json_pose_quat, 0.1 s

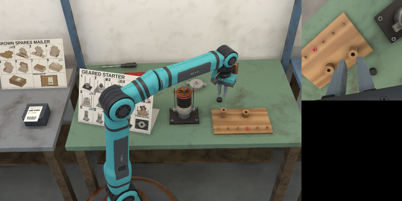R 167 -601 212, 0 1 -100, 73 68 1, 18. Base. Camera -961 81 1391, 71 -20 -68, -33 -94 -7
{"arm": {"position": [0.167, -0.601, 0.212], "rotation": [0.005, -0.399, -0.917, -0.006], "gripper": 0.018}, "base": [0.000, 0.000, 0.000]}

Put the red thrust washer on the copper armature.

{"arm": {"position": [0.126, -0.643, 0.176], "rotation": [-0.001, -0.458, -0.889, 0.001]}}
